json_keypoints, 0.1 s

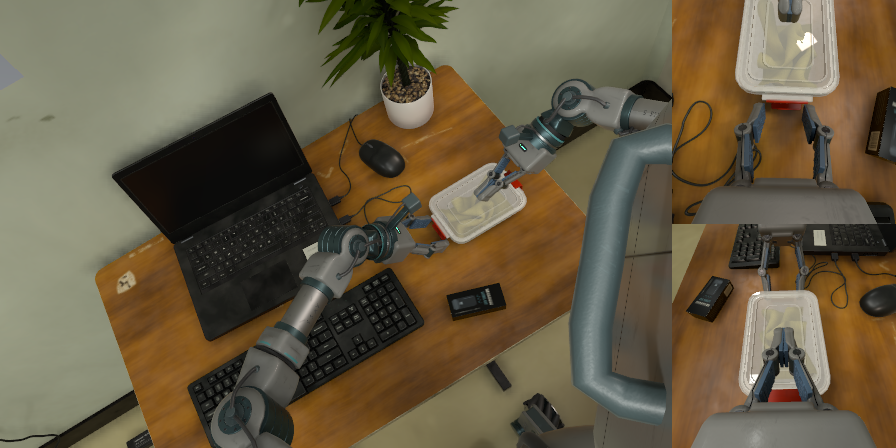R 536 -234 68, 3 83 -56, 100 -3 2, 0. L 541 -117 26, -2 -72 -69, -100 3 0, 49. Camera 109 80 1072, 47 -5 -88, -49 -84 -22
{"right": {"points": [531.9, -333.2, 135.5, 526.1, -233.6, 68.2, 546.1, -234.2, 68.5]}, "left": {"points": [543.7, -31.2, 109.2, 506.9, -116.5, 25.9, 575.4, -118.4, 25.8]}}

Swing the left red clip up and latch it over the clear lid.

{"right": {"points": [531.6, -331.1, 125.1, 524.7, -233.0, 55.6, 545.2, -233.5, 55.8]}, "left": {"points": [545.4, -31.8, 108.5, 515.3, -117.2, 25.2, 570.1, -118.8, 25.1]}}
